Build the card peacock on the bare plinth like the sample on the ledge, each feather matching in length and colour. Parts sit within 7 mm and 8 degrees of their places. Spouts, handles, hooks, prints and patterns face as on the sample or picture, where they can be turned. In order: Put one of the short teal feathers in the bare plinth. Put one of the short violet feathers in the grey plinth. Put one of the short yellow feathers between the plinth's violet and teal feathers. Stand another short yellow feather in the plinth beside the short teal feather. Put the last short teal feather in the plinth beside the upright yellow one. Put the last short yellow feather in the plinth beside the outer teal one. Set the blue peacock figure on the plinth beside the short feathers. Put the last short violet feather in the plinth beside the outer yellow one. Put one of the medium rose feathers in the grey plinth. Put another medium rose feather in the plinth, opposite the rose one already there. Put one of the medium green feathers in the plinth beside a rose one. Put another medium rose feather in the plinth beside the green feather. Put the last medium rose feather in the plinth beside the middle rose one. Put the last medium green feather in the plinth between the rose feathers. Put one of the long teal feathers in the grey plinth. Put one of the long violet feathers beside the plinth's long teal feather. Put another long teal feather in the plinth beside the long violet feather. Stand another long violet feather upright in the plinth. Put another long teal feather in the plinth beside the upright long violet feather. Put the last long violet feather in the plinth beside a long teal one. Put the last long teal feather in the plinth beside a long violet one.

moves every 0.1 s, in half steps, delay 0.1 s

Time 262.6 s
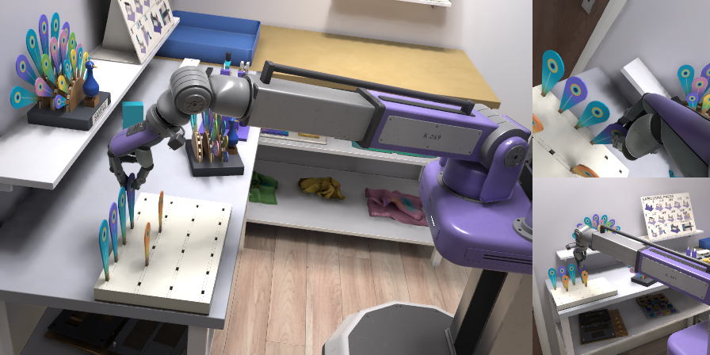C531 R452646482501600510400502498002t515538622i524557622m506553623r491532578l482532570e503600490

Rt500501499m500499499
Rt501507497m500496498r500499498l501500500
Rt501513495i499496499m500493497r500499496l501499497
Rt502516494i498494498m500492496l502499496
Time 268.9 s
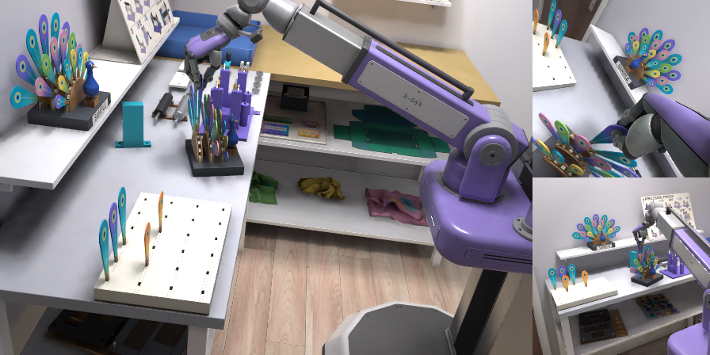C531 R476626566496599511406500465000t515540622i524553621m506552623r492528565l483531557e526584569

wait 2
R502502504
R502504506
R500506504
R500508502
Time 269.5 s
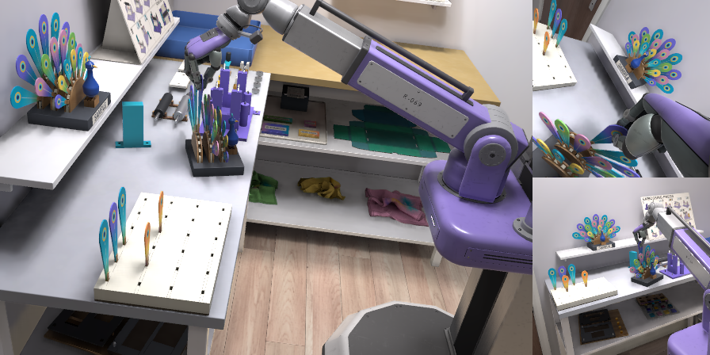C531 R476626567496599511406500465000t515540622i524553621m506552623r492528565l483531557e526585569

R502510500
R502510500498502500500
R502510500
R500508502500502500500
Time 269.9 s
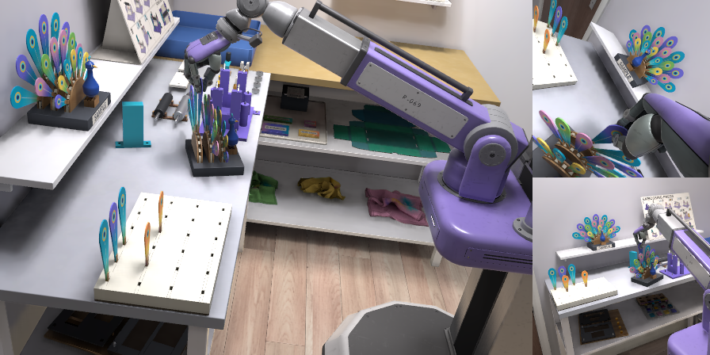C531 R476629567496599510406500466000t515540622i524553621m506552623r492528565l483531557e526587569

R502510502
R502510500
R502510500t501513495i498494498m499492496
R500508500500502498500
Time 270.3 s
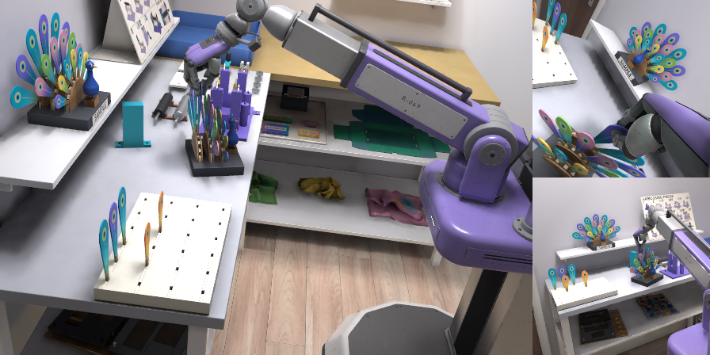C531 R476631567497599511406500466000t515540622i524553621m506552623r492528565l483531557e526589569

R500508500
R502508500
hold
R502498500
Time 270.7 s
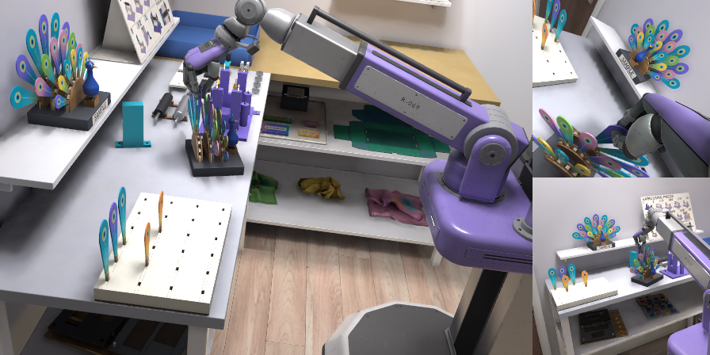C531 R476633567498599511406501467000t515540622i523553621m505552623r492528565l483531557e526590569

R500498502
hold
hold
hold
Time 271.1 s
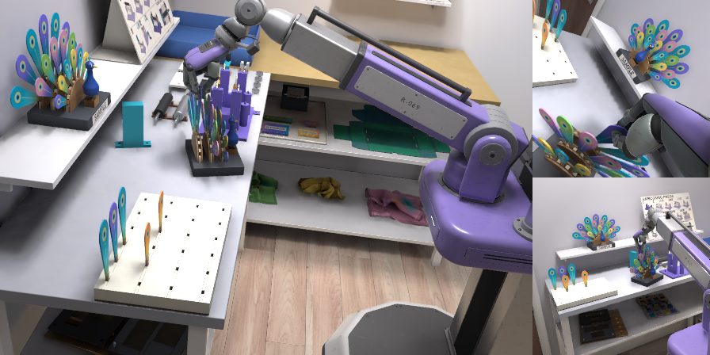C531 R476633567498599511406501467000t515540622i523553621m505552623r492528565l483531557e526590569

hold
R502498502t502512495i499495498m500494497
Rt501506498i500498499m500497498r500500499l500500501
R502498504t500499500i500499500m500501500r500500501l500500501
Ri499500500r499500500l501500500
R500498504t500499500i499500500r500500499l501500500
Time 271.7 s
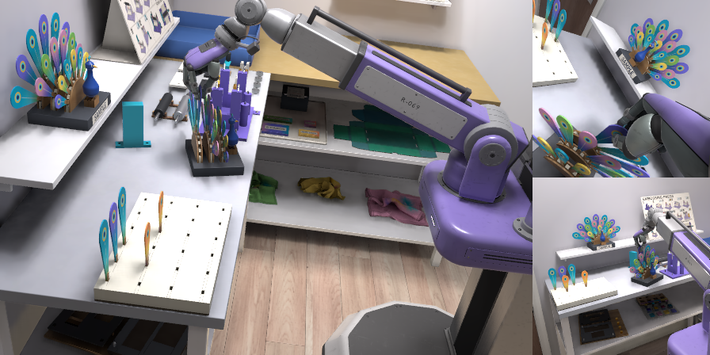C531 R476633567498599511406501467000t515540622i524554621m505553623r492528565l483531557e526590569

Rt500499500i500501501m500501500r500500499
R500498504t500498500i500502501m500502500
R502496504t500494500i500505502m500506500r500500502l500500502
R502480502i500507502m500508500r499501506l499500505
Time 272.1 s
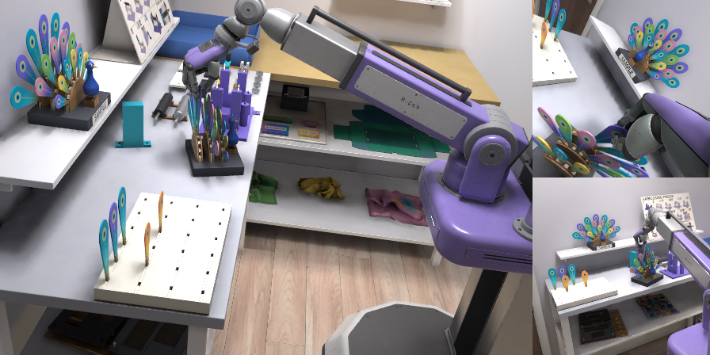C531 R476633568498599511406501467003t515537622i523556621m505555623r492528565l483531557e525590570

R502460498m501507500l499501510
R502444490t500499500i501503501l499501507
R499440480r500502505l500500503
R491454450498502500500r500502505l500501502
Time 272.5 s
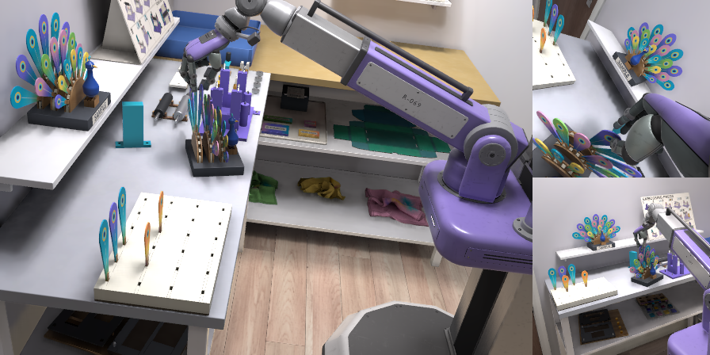C531 R476625566497599511406501467015t515532622i523562623m506562623r492530572l482531564e525582568

R482474419498506500500r500501503l500501502
R477492395498508500500r500501504l500501506
R475502387496510500500
R473510387494512502500
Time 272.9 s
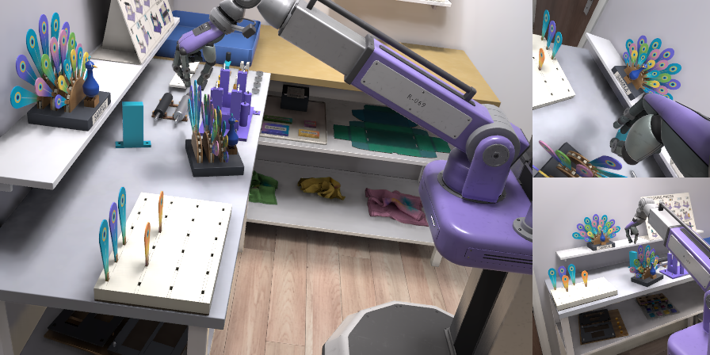C531 R472620552498599510405501470015t515532622i524562623m506563623r492531576l482532567e522579557

R475512389494512502500
R475512387496512500500
R475512389496512500500
R473514389496510500500
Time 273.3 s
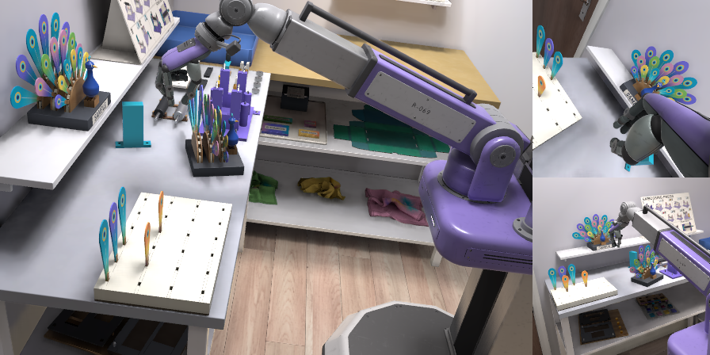C531 R467622529499600507402500479015t515533622i524562623m506563623r492532578l482532570e517581536

R475514387494510502500
R475512387494512502500
R475512389494512500500
R473512391496512500500
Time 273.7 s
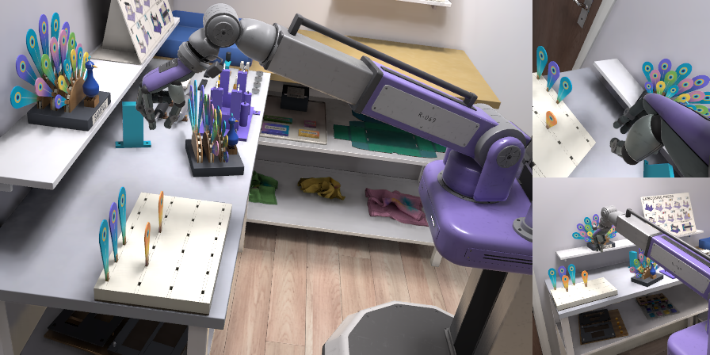C531 R460626503499600504401500488015t515533622i524562623m506563623r492532578l482532570e510584511

R475512391496510500500
R477516391494510502500
R477520395494510502500
R482522417
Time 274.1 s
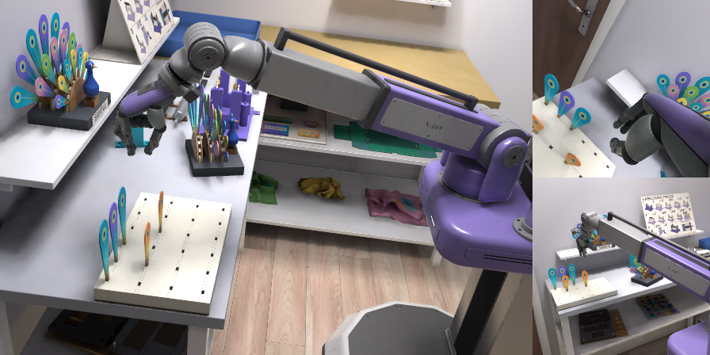C531 R455629483500600502400500494015t515533622i524562623m506563623r492532578l482532570e506586495

R488524440498502500500
R493522466
R496516486
R500508496
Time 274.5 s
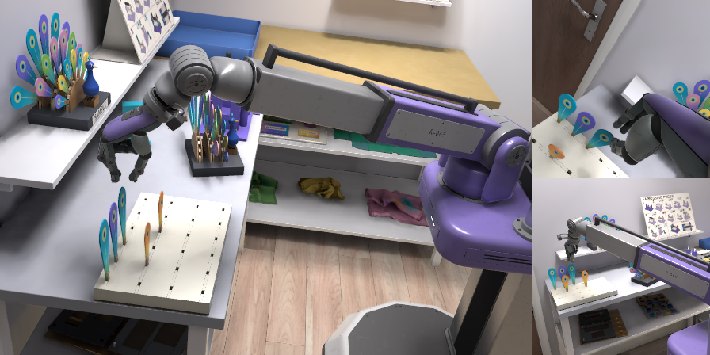C531 R452634469500600500400500497015t515533622i524562623m506563623r492532578l482532570e502590483

hold
hold
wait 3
R502496504
hold
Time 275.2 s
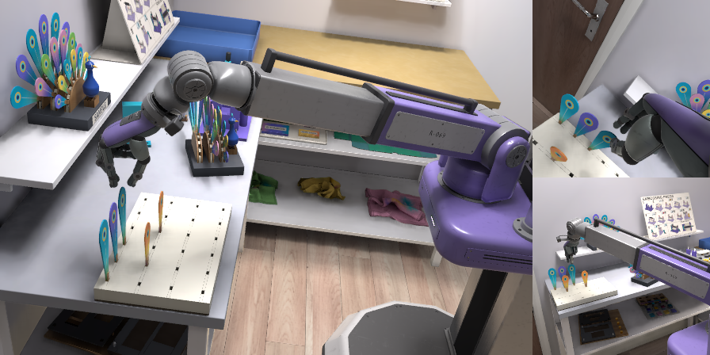C531 R452636468500600500400500497015t515533622i524562623m506563623r492532578l482532570e502591483

hold
hold
R502510502
R502524502500502500500t500502500i500498500m500498500
R502538502t500506500i500495499m500495500
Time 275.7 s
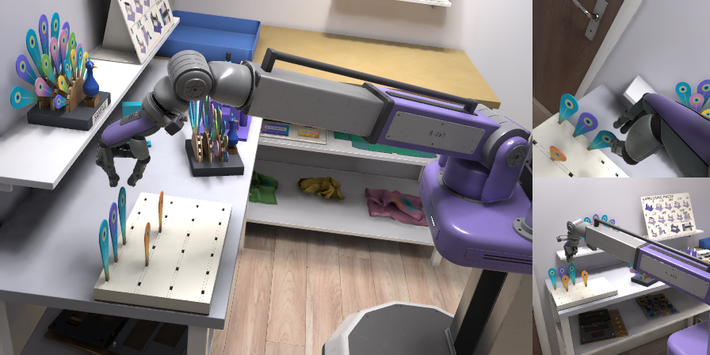C531 R452636468500600500400500497015t515533622i524562623m506563623r492532578l482532570e502592483

R502542502i500495499m500495500
R502534502t500505500i500495499m500495500
R502522502t500505500i500495499m500495500
R502508502t500505500i500495499m500495500
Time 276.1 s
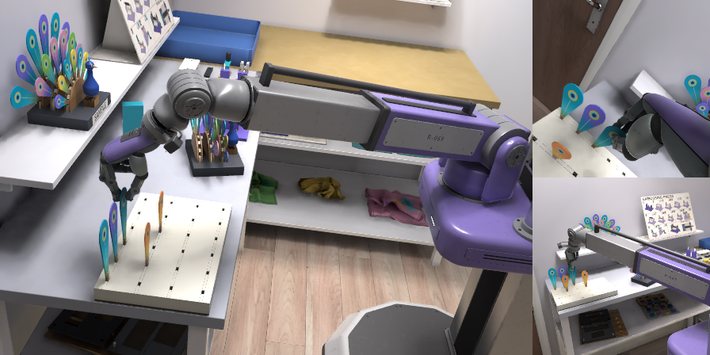C531 R452645469500600500400500498003t515539622i524556622m506557623r492532578l482532570e502600483

Rt500505500m500495500
Rt501505497m500498498r500499499
Rt502511495i498496499m500496497r500499496l501500497
Rt502516492i498494498m499494496l502499496
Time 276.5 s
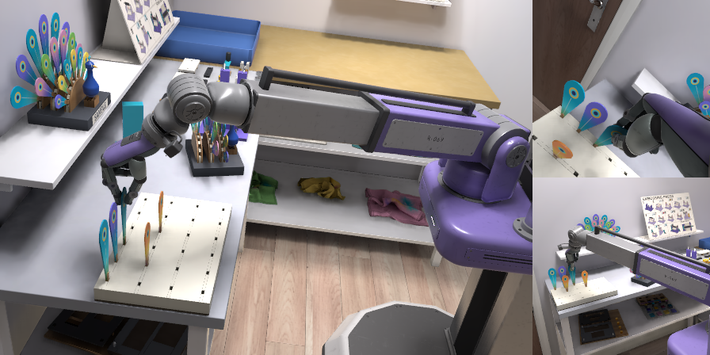C531 R452646469500600500400500498000t515540623i524554621m506554624r492532578l482532570e502600483

Rt502515494r500499496
Rt502515494i499493498m499493497r500499496l502499496
Rt502514494r500499496l501499496
Rr500499496l501499496
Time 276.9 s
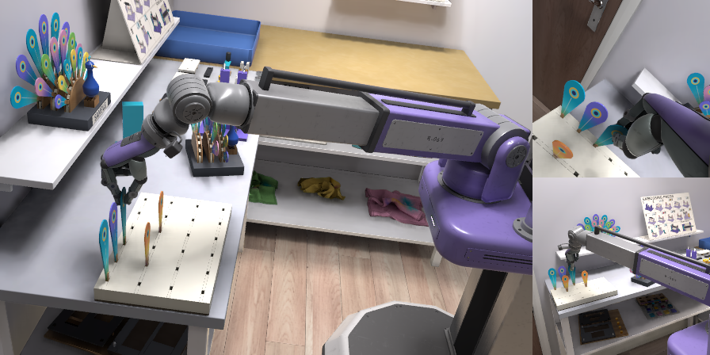C531 R452646469500600500400500498000t515541622i524554621m505554623r492530574l483531566e502600483

Rr500499496l501499496
R502494500r500499496
R502484500r500499496l500500498
R502468502r500499496l500501498
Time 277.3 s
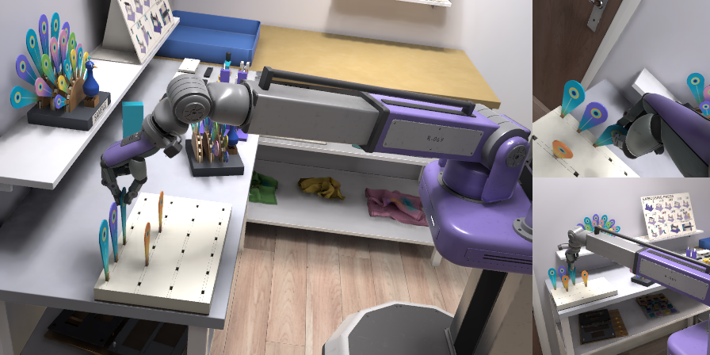C531 R452646468500600500400500498000t515541622i524553621m505554623r492529569l484530560e502600483

R504454506
R506446512r500500496l500501499
R515446532504498500500
R526450565508494502500
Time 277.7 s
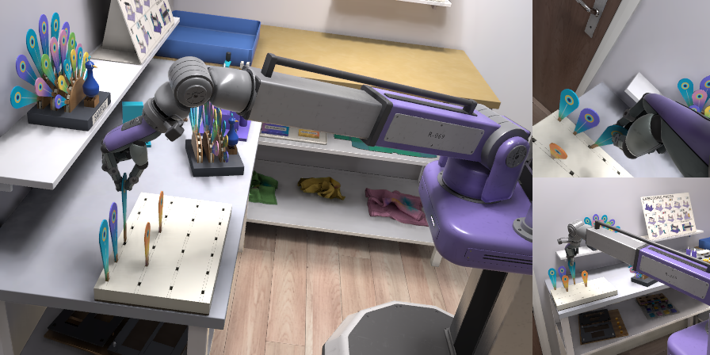C531 R452637470500600500400500498000t515541622i524553621m505554623r492528566l483531558e503594483

R536462589512492502500
R539472601514492502500r499501497l501500499
R541480603516490500500
R541482605518490502500
